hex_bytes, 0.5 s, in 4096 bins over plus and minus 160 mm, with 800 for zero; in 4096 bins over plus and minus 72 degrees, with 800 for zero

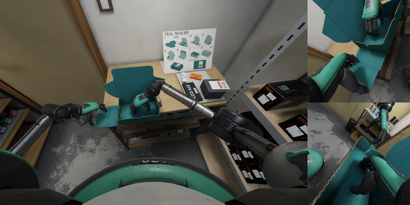R -77 573 350, 0 100 1, -99 0 -16, 68, tips 15 6 125, 21 90 125, 4 87 125, -12 91 122, -27 93 108. L -312 538 287, -3 100 -3, -45 -4 -89, 83, tips 15 3 124, 21 -96 125, 4 -96 125, -13 -96 122, -27 -95 107. Base. Head 0 53. Camera 1410, 0 81 59, 100 0 0

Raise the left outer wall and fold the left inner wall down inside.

800800800800800800412800800800800800800800800800800800800800800800818C219C185A7FB8BD20E800800800800800800800800800800800800800800800800800800800800
